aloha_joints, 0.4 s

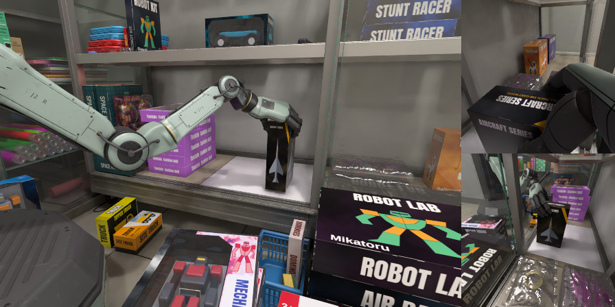R joints -14 41 79 -22 -63 69, 893 157 436, 54 36 -76, 70 -69 17, 70, tips 20 9 149, 27 99 150, 5 97 150, -16 96 145. Torso joints 8. Camera 368 -598 613, 38 88 -29, 92 -40 0
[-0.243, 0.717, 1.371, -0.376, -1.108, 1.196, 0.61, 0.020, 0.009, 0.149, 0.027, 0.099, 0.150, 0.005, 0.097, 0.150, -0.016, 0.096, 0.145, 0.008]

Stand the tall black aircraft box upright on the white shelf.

[-0.242, 0.711, 1.364, -0.378, -1.095, 1.202, 0.48, 0.020, 0.027, 0.148, 0.027, 0.089, 0.149, 0.005, 0.092, 0.149, -0.016, 0.093, 0.145, 0.008]
